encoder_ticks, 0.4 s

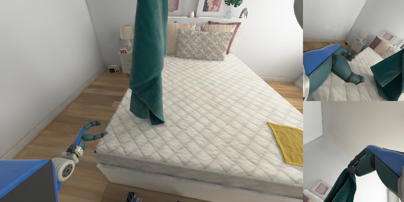R joints 127 30 -64 62 17 -56 73, 647 106 915, 97 15 -17, 17 3 98, 0, tips 13 38 124, 21 46 124, 2 49 125. L joints -35 27 8 129 34 -16 77, 438 329 165, 74 -62 -26, -65 -76 0, 70, tips 15 -5 124, 21 -89 126, 4 -90 125. Torso joints 486. Base. Head 9 41. Camera 136 15 664, 74 11 -66, 15 -99 0
3498,2392,1317,2756,2237,1413,2884,0,13,38,124,21,46,124,2,49,125,1648,2360,2144,3512,2438,1865,2921,70,15,-5,124,21,-89,126,4,-90,125,486,0,0,2048,2146,2519

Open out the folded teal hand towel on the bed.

3499,2393,1317,2757,2236,1413,2885,0,20,76,104,18,24,111,5,38,118,1648,2360,2144,3512,2438,1865,2921,70,15,-5,124,21,-89,126,4,-89,125,486,0,0,2048,2145,2519
